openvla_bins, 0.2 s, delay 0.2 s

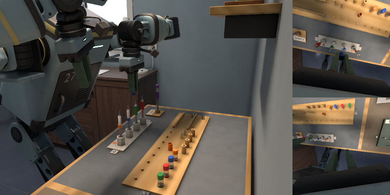R -157 -46 606, 12 86 50, -15 51 -84, 26. L -48 -33 862, 3 95 30, -40 28 -87, 15. Base. Camera 414, -2 -95 -30

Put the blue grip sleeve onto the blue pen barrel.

128 128 128 128 128 128 60 126 142 131 128 128 128 21 128 128 128
